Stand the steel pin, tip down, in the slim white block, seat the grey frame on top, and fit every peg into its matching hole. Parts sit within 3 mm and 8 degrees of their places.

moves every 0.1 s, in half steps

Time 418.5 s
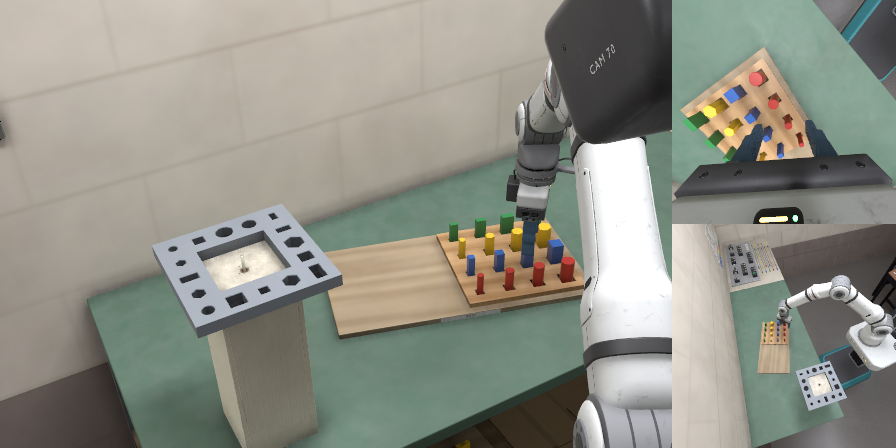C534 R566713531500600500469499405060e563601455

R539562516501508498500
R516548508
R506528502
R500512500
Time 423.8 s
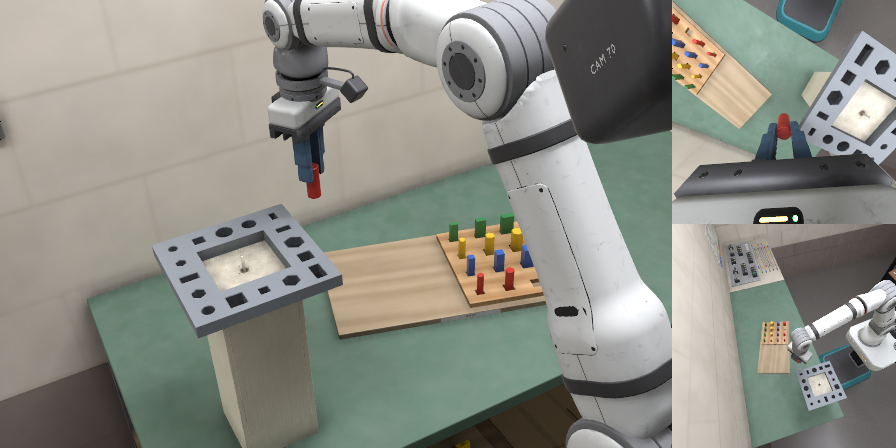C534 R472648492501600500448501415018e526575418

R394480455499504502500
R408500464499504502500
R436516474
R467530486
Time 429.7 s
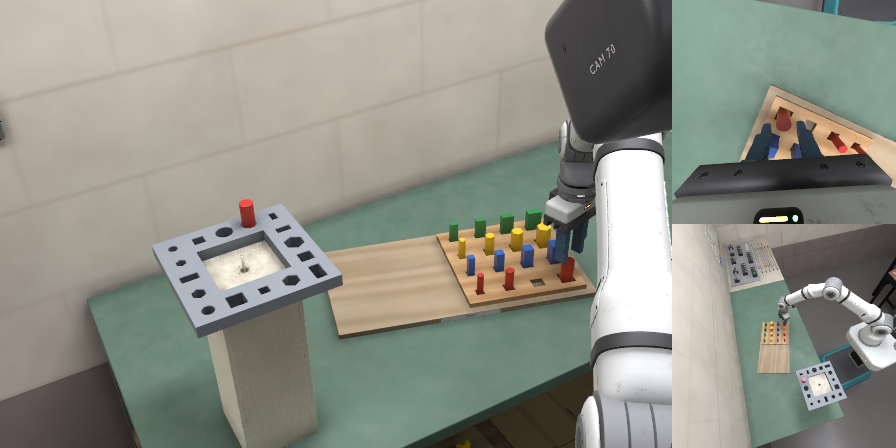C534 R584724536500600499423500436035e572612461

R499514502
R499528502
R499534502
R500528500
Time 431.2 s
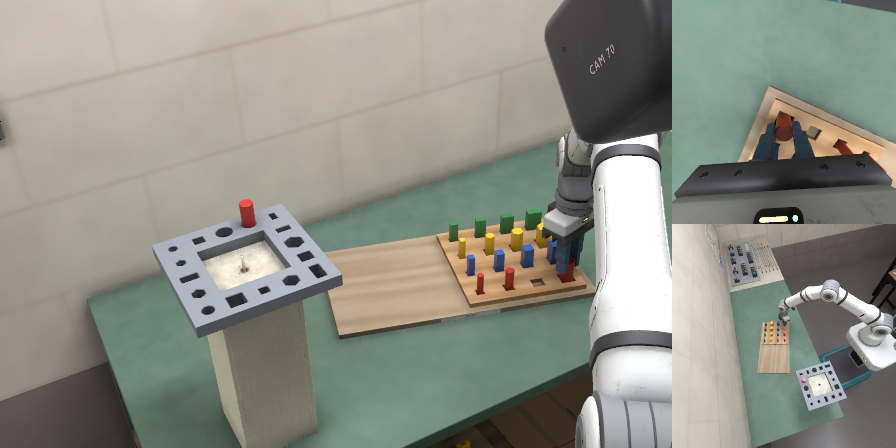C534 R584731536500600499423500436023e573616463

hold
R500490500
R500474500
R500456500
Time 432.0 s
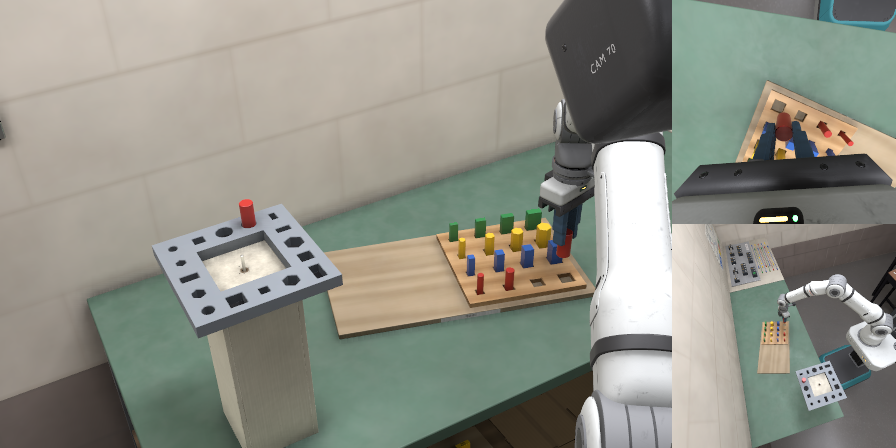C534 R579712534500600500422500437022e570605457

R420424468500504500500
R404430463500504500500
R401432461500504500500
R401432461499506502500
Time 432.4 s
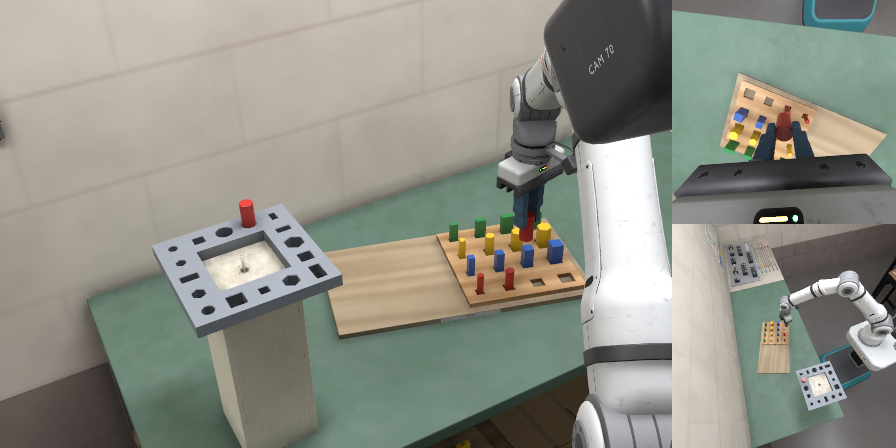C534 R559696526501600501420501440022e560591447

R401432461499506502500
R399432462497504500500
R399430462499504502500
R401432461499504502500
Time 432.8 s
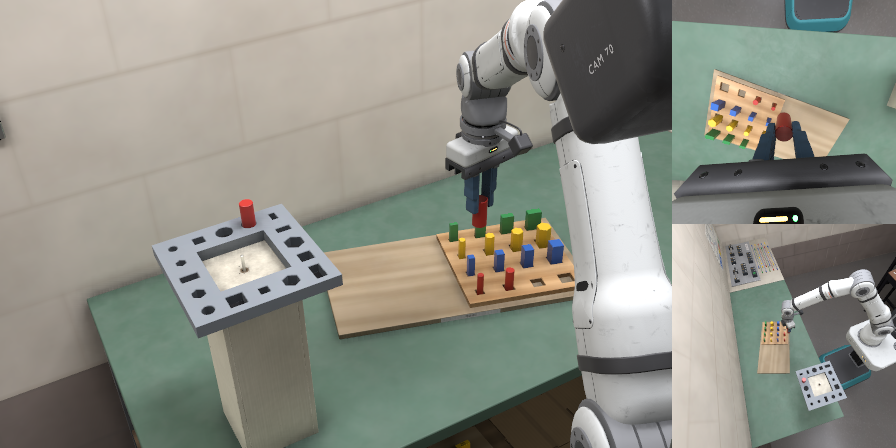C534 R537682518500600500418500443022e551582436

R401432461500504500500
R399432462500506500500
R399432462499506502500
R402432462499504502500
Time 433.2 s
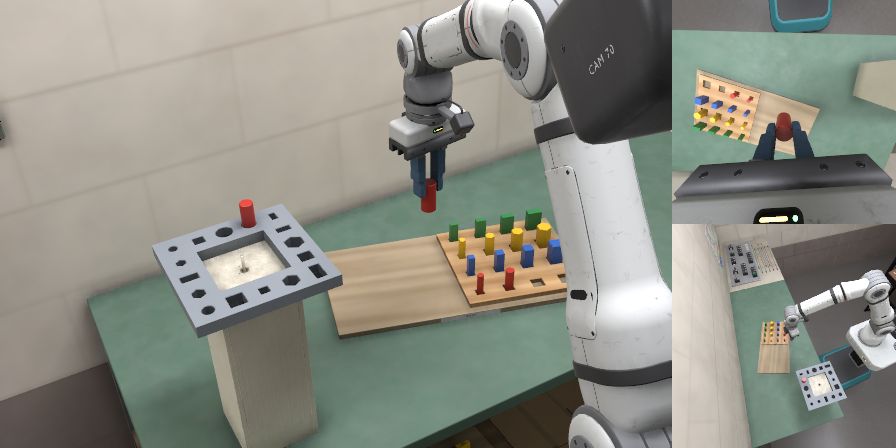C534 R516667509500600500416500446022e543576427

R402432462499504502500
R401432461499504502500
R401432461499504502500
R401432461500506500500
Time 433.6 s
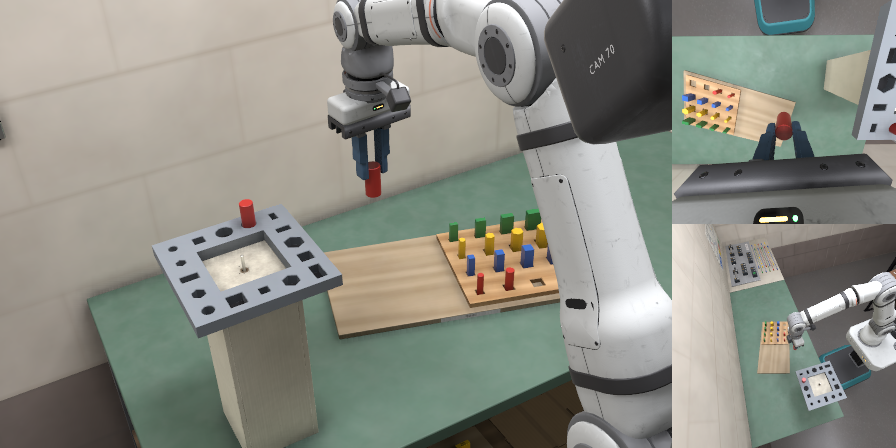C534 R494652500500600500414500449022e536573420

R399434462500506500500
R396442460499504502500
R393454460499504502500
R389466459500504500500
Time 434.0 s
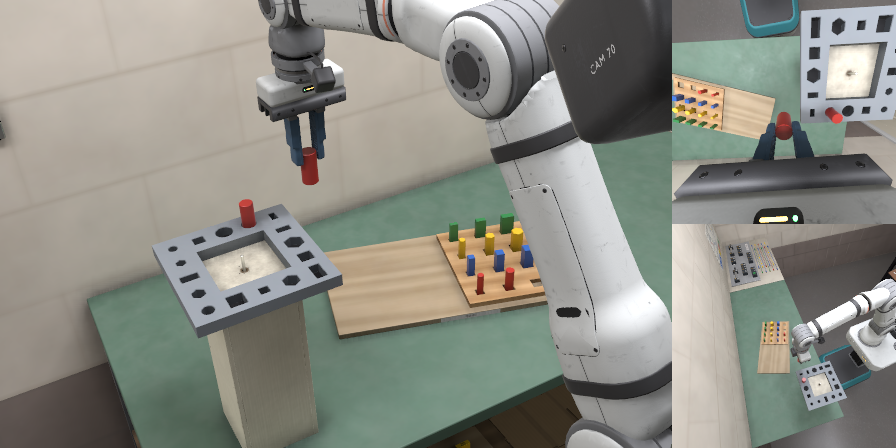C534 R471640491500600500412500452022e528574417

R384478455500504500500
R384492455500506503500
R389502456
R412522465499502502500
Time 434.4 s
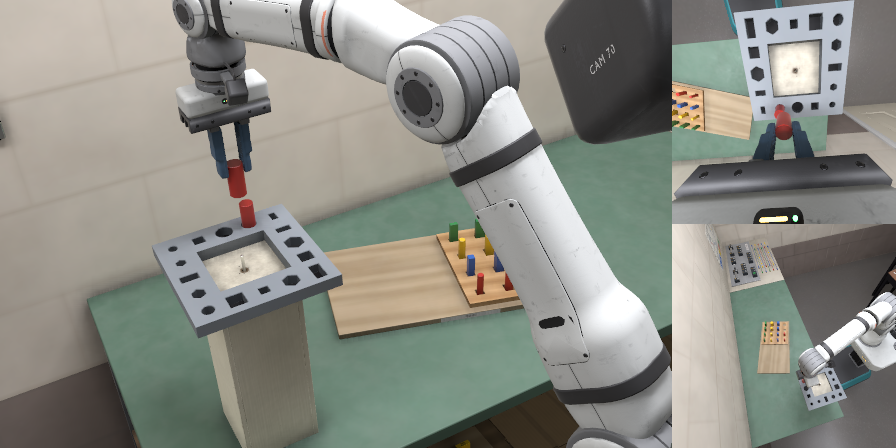C534 R447639481500600501411500455022e516579416

R450548480500502500500
R479556494
R497546497
R500530500
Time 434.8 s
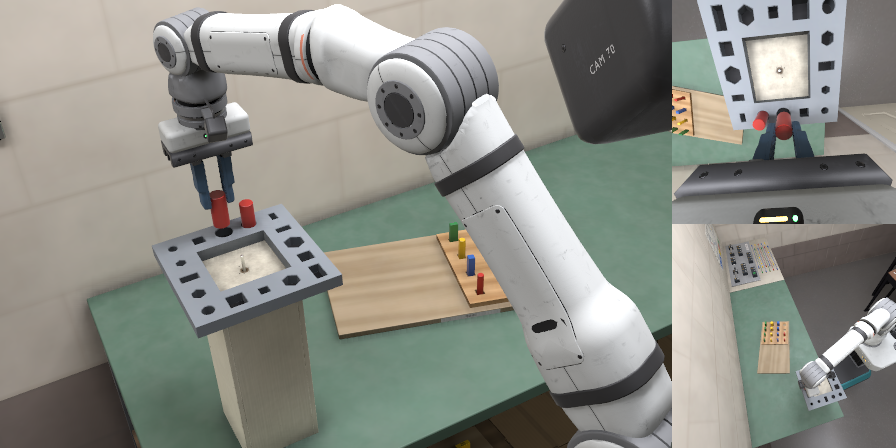C534 R443650479500600500410500456022e512582417

hold
hold
hold
hold
R501508498
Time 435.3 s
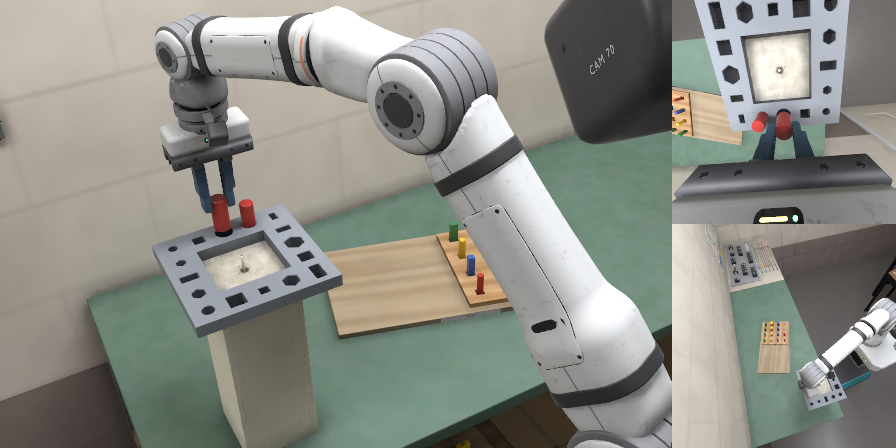C534 R443651479500600501410500456022e511582417

R503516497
R501518498
R500516500
R500516500
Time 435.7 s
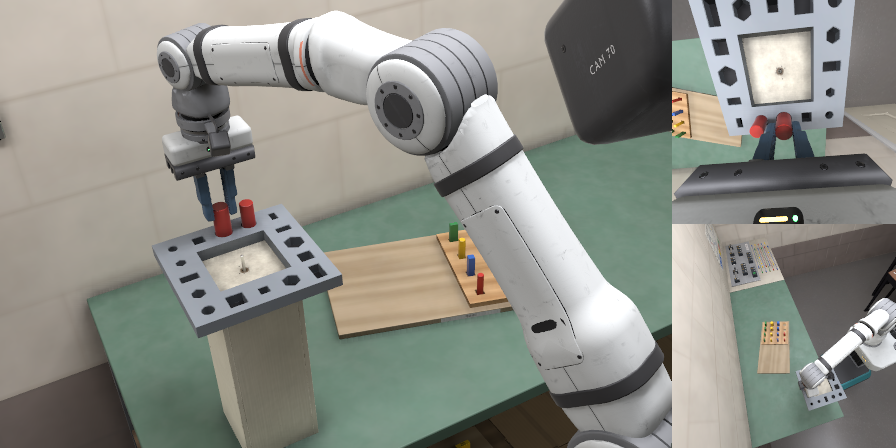C534 R443654479500600500410500456022e511582417

R500514500
hold
hold
R500504500498500499510
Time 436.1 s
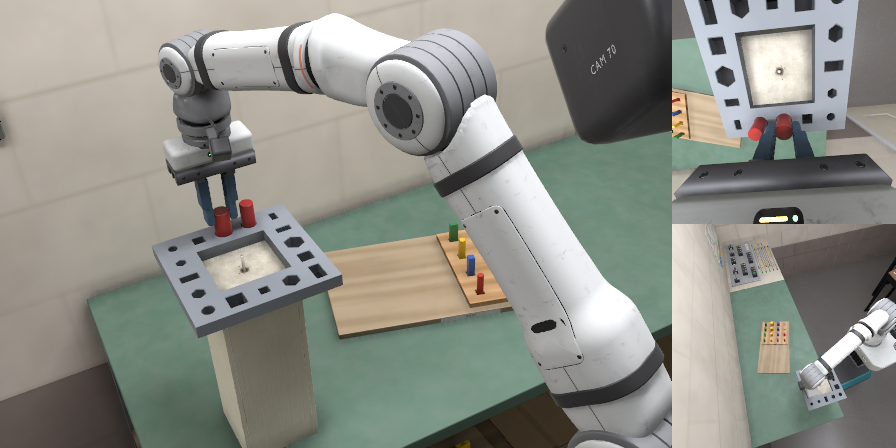C534 R443656479500600501410500456022e511582417

R500504500500500500508
R500504500500500500500
hold
R500490500
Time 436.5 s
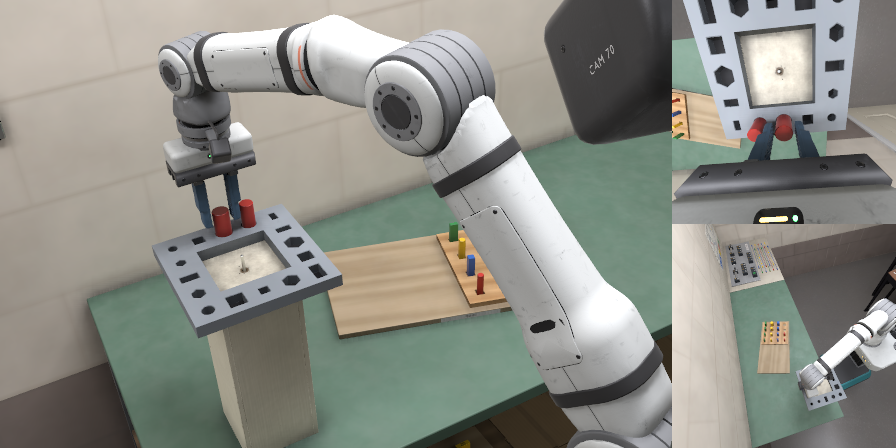C534 R443656479500600500410500456030e511583417

R501474498
R503460500
R504454501
R521458512500502500500
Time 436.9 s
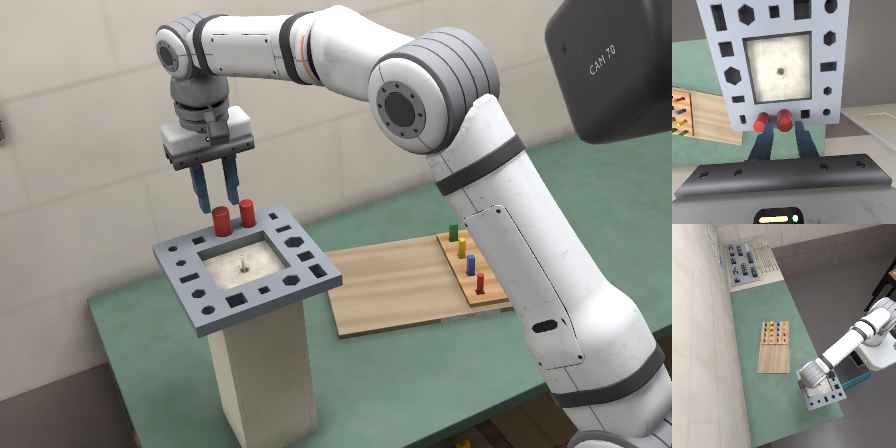C534 R443649479500600500410500456030e512582417

R549470529
R579482546500504500500
R598492557500506500500
R606506560500508500500
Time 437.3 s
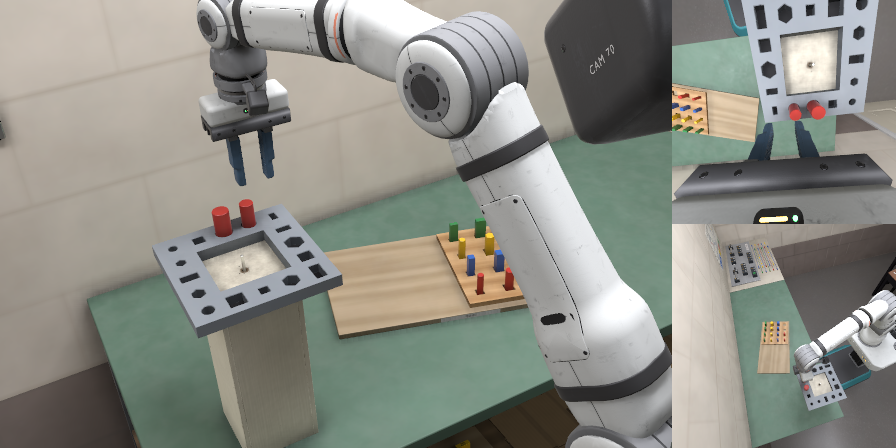C534 R458645488500600500409500458030e520578418

R607516561500508500500
R606532560500508497500
R603546558501506498500
R597558555500506500500
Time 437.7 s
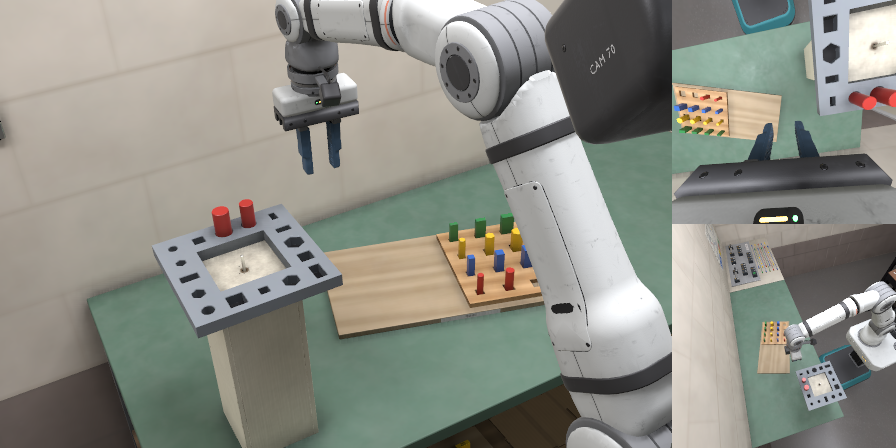C534 R481651502500600500407500464030e529577423

R594566553500508500500
R589572552501508498500
R588574551501508498500
R589572549501508498500
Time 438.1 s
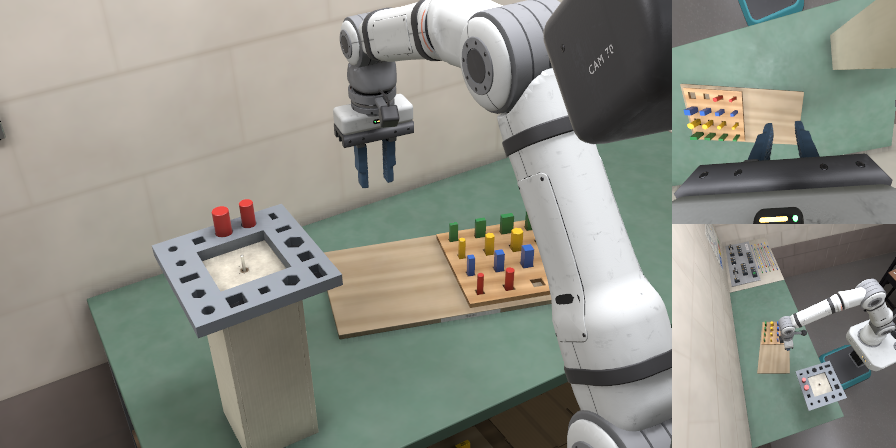C534 R501667513500600500405500469030e535581431

R591572550500506500500
R589574552500506500500
R589574552501508498500
R589572552501508498500
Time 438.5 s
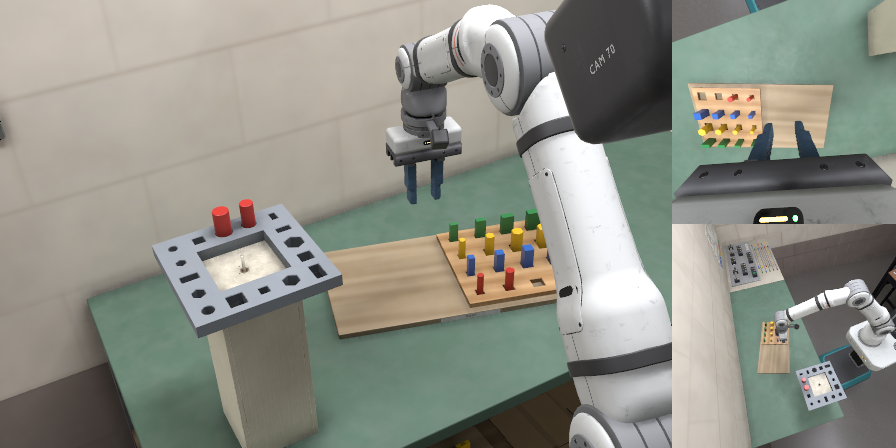C534 R520683525500600500403500474030e541588442

R589572552501508498500
R591572550500508500500
R588572551500506500500
R586574549501506498500
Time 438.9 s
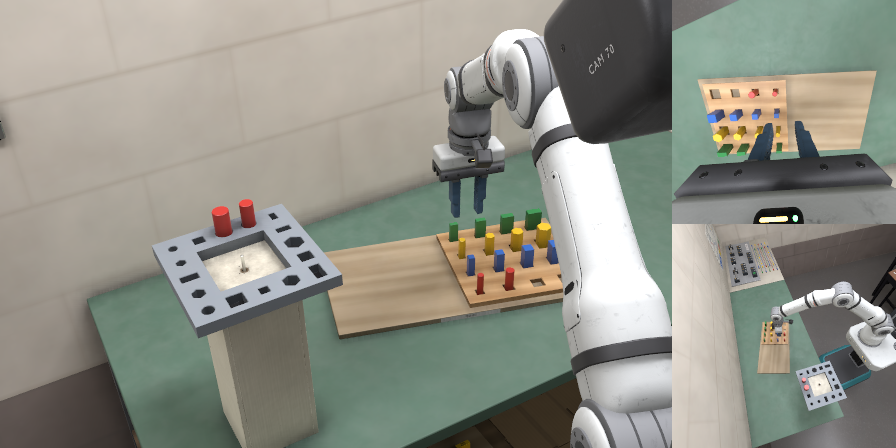C534 R539699536500600499402500479030e549599454

R585578548501508498500
R568580540
R542580524
R518570510501502498500
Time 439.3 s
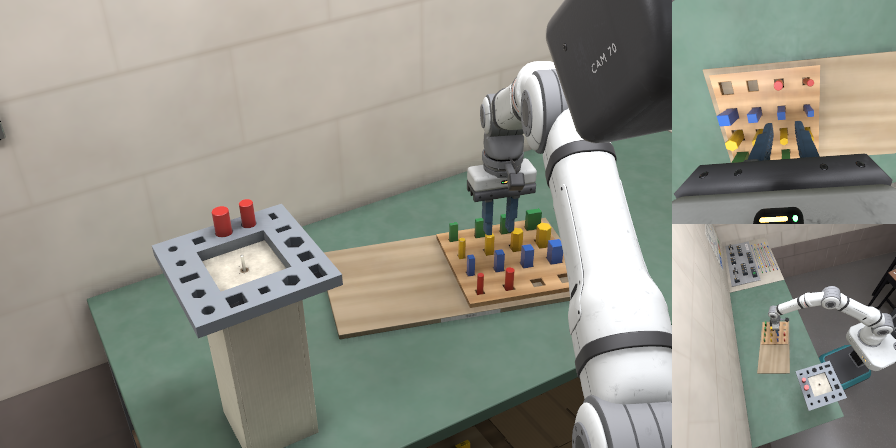C534 R554716545500600499401500483030e556614463

R506552502
R502532501
hold
hold
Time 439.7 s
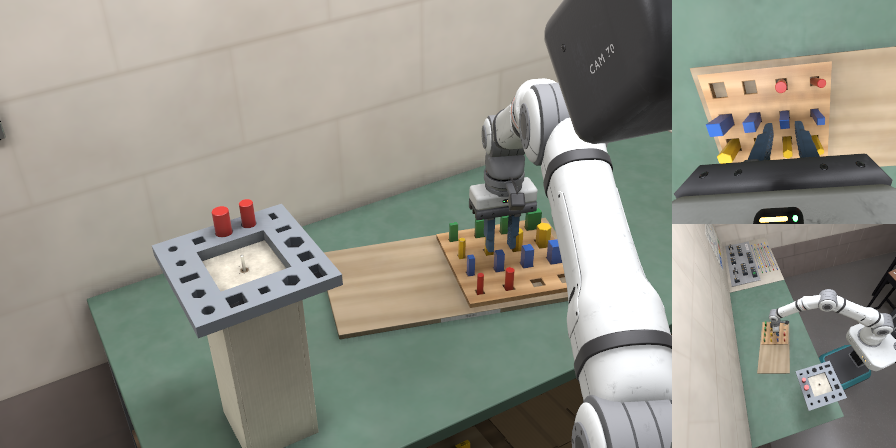C534 R554724545501600499401501484030e557618465

hold
R498512499502500501500
R498526499502502501500
R498532499
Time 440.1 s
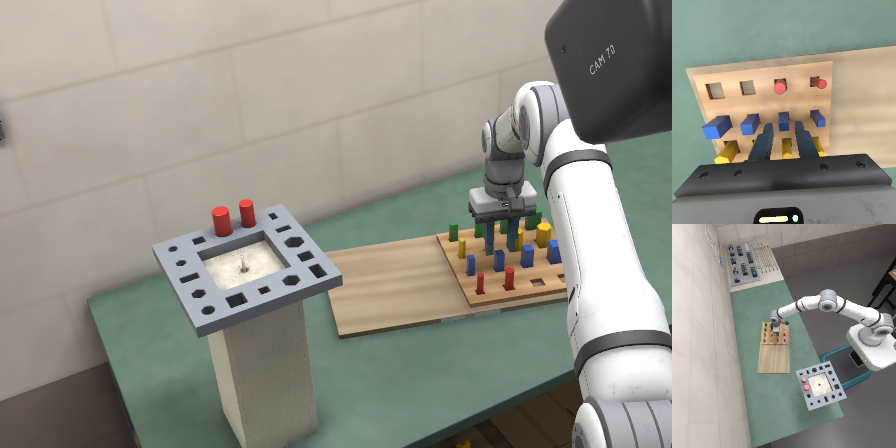C534 R554727545500600500401500484030e557619466

R500528500
R500516500502502501500
hold
R500500500500500500500
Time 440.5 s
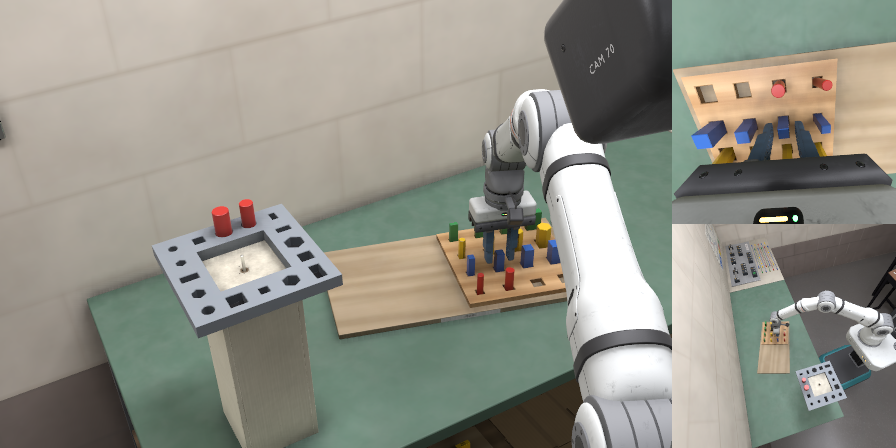C534 R554731545500600501401500485030e557621467

hold
hold
R500498500500500500478
hold
hold
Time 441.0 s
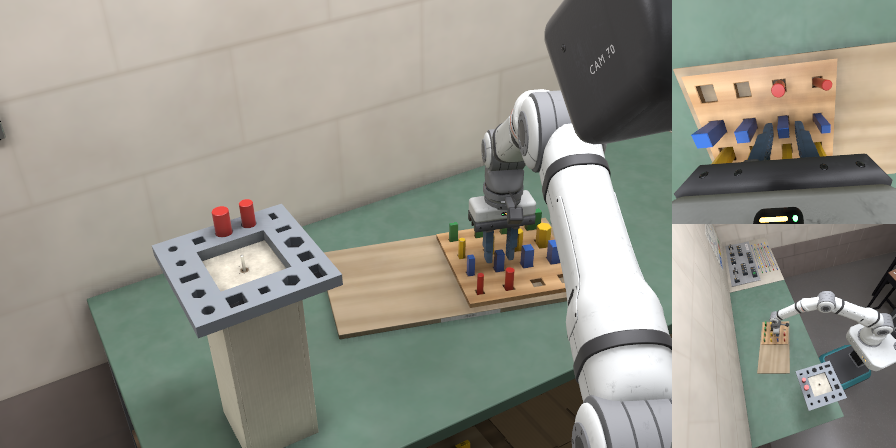C534 R554731545500600500401500485029e557622467

hold
hold
hold
R501496498
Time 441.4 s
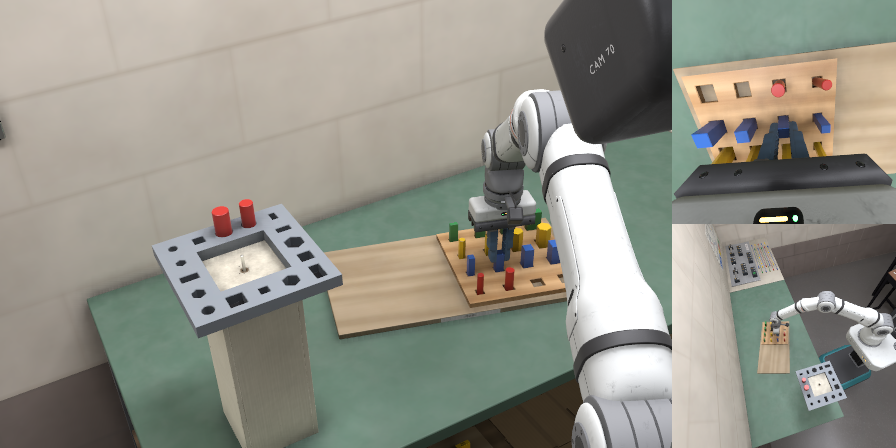C534 R554731545500600500401500485014e557622467

R501482498500500500494
R500464500
R498446499
R495436496
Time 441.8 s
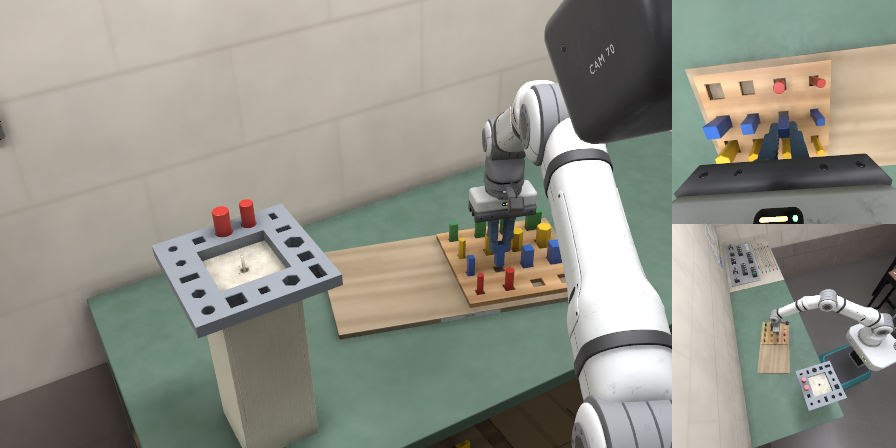C534 R554724545500600500401500485014e557617465

R480422486500498500500
R462412477
R438410465500496500500
R420418456500492500500
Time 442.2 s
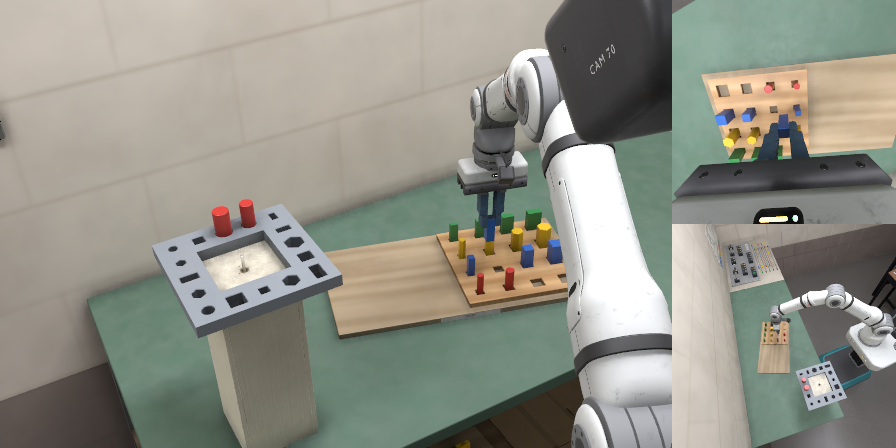C534 R546706540500600501401500483014e553604457

R411420451500492500500
R411420448497494500500
R412420449497494500500
R412420449499492502500
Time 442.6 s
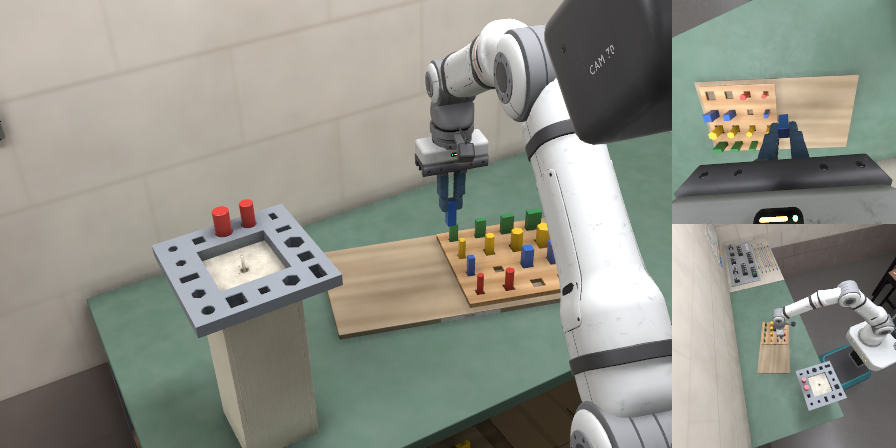C534 R527689529501600501402501478014e544591446

R411420448499492502500
R412420449500494500500
R411420451500494500500
R412420449499492502500
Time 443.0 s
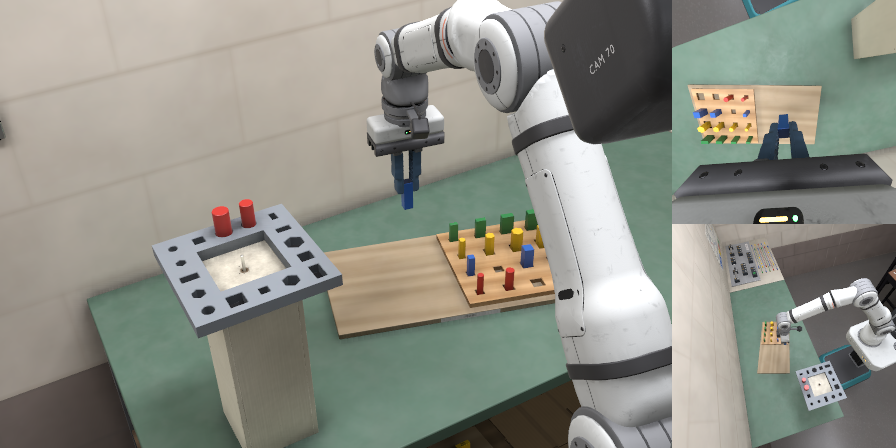C534 R508671518500600501404501473014e537582434

R412420449499492502500
R412420449500492500500
R412420449500494500500
R412420449499494502500
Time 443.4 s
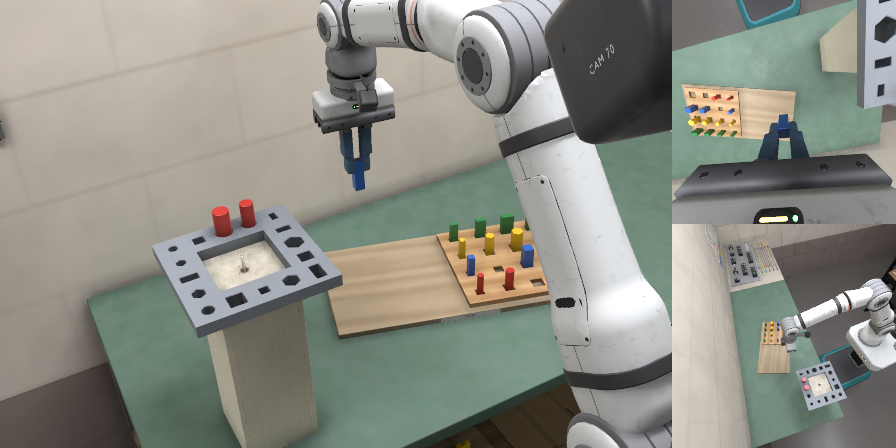C534 R489654507500600501405501468014e532578425

R409428447499492502500
R403438445500492500500
R396454441500492500500
R393468439497492500500
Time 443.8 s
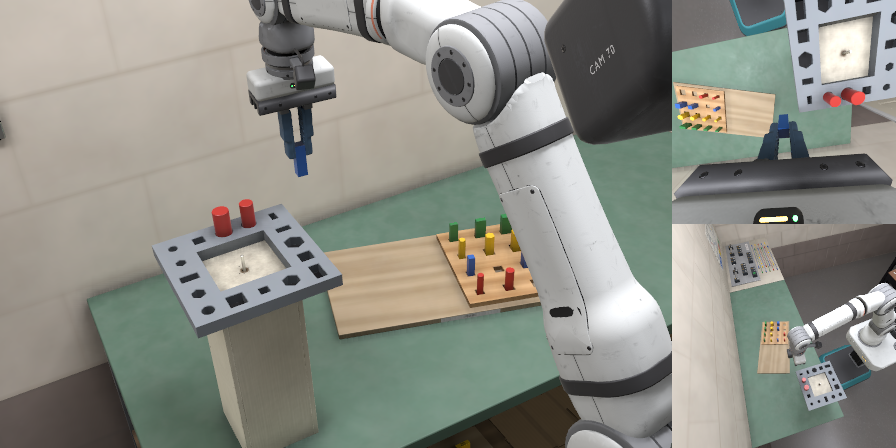C534 R468640494500600502407501462014e524577419

R391484437497494500500
R390496439500494500500
R391502437502494501500
R400510442499494502500
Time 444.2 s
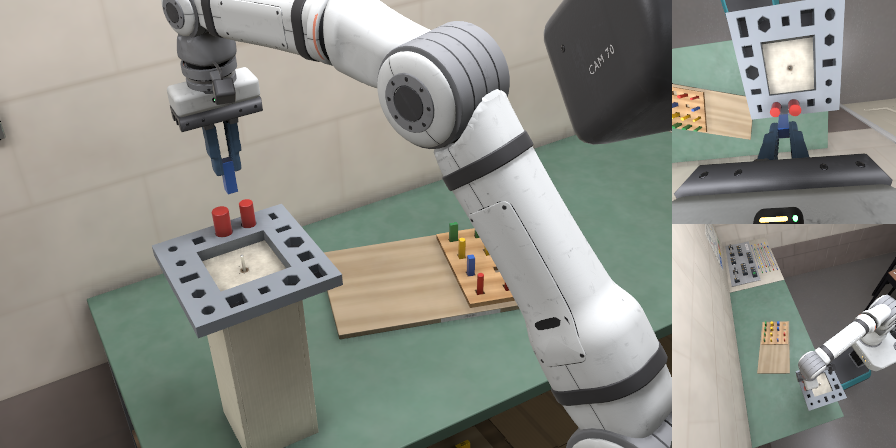C534 R444638480501600501409501458014e513581417

R431532462499494502500
R464556481
R489554494
R498540499
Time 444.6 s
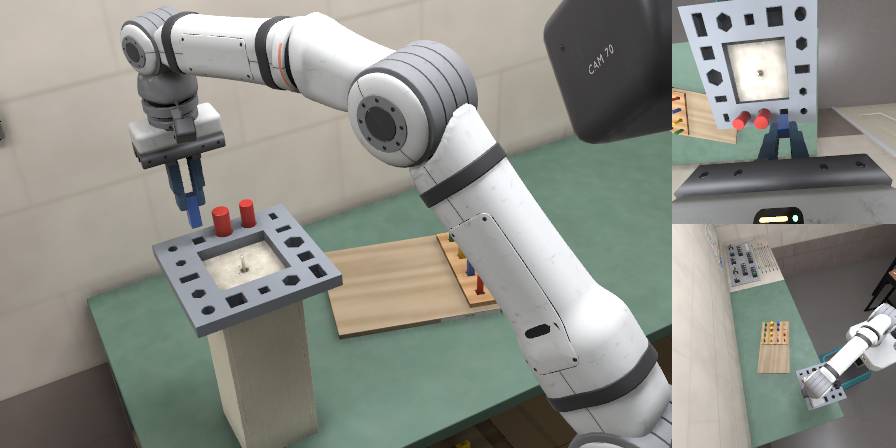C534 R434648475500600501410500455014e507584416

R500522500
hold
hold
hold
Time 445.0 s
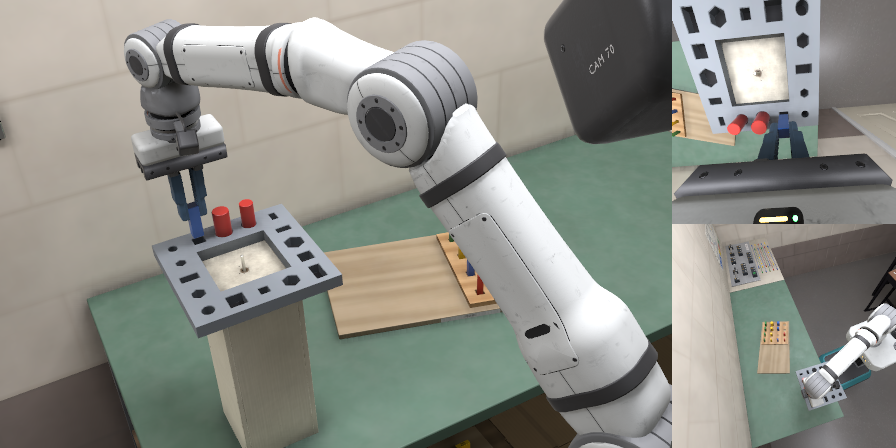C534 R434651475500600501410500455014e507584416

R500508500
R500516500501500498500
R500520500
R501518498
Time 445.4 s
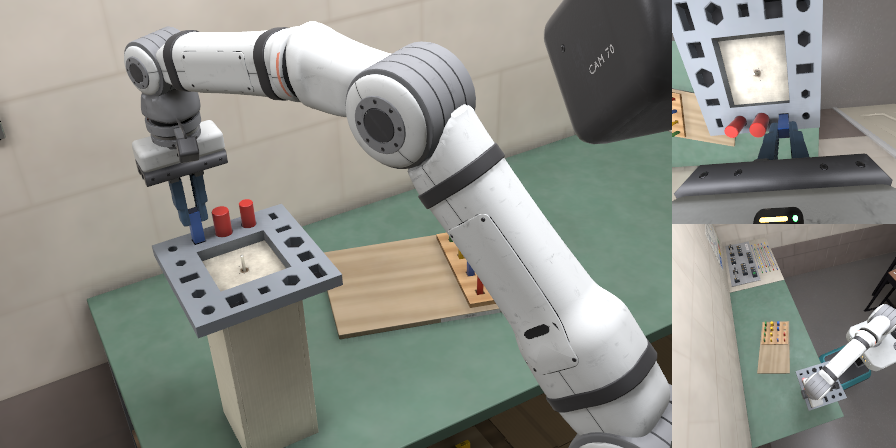C534 R434653475501600501411501455014e506585416

R501516498
R500512500
R500508500
hold
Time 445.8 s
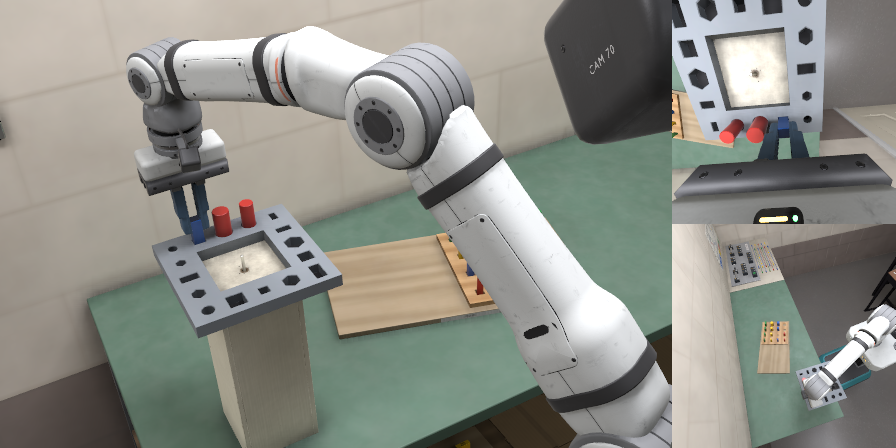C534 R434656475501600501411501455014e506585416

hold
R500500500500500500515
hold
hold
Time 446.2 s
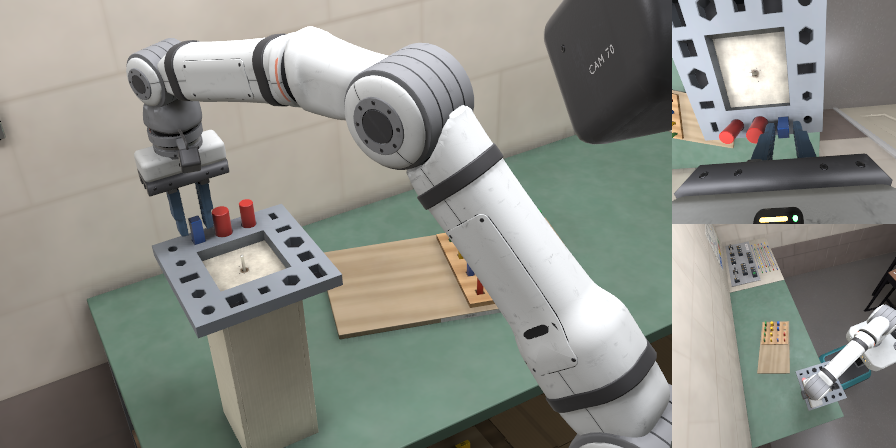C534 R434656475501600501411501455029e506585416

hold
R500496500
R500482500
R501468498
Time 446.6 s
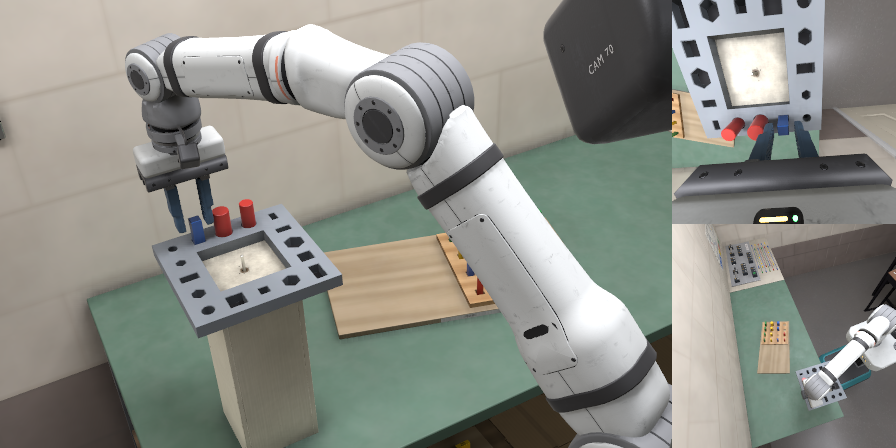C534 R434654475501600501410501455029e506585416

R503456500
R508452506
R533462526502502501500
R561476549504504501500
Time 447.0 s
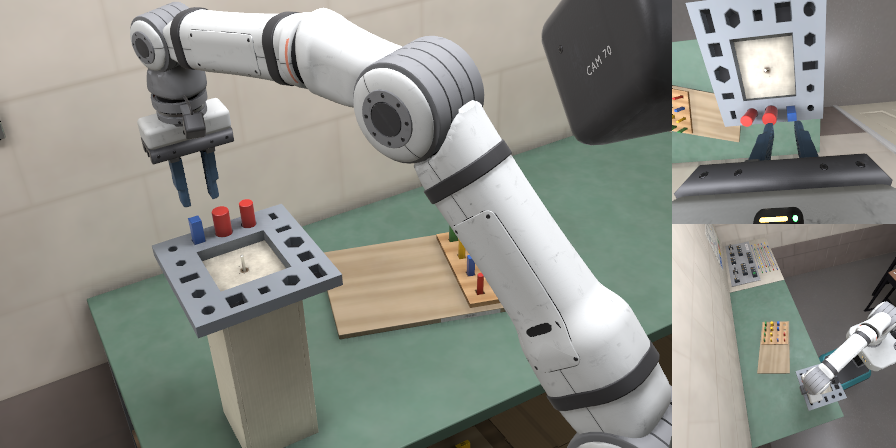C534 R439645479500600502410501456029e509583416

R585488569506506502500
R596496578506506502500
R601502582506506502500
R601506582507506501500
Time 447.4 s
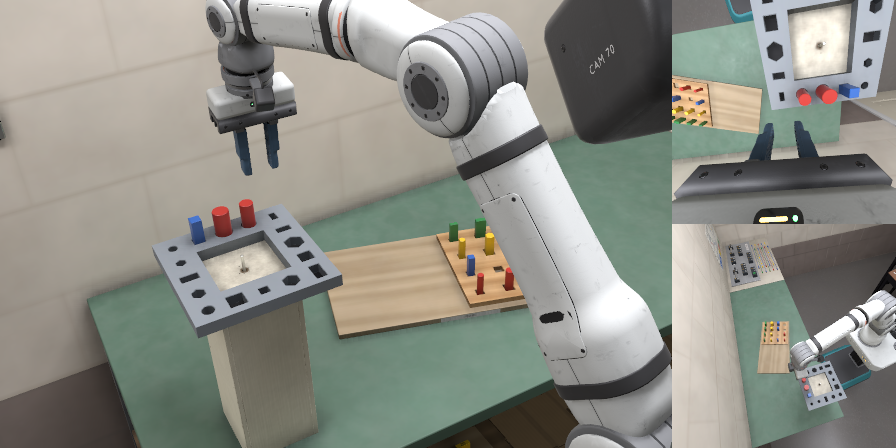C534 R459645496498600506408501460029e519580420

R598518582507506501500
R597530581507506501500
R593546578507508501500
R590558573507508501500
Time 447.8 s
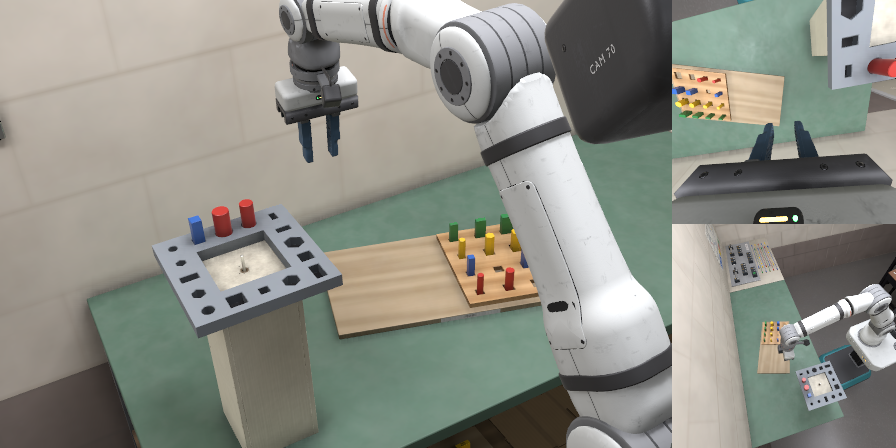C534 R480653513498599511406502465029e527580426

R587564571509506502500
R585568569507506503500
R584570568506506502500
R583570570507506501500
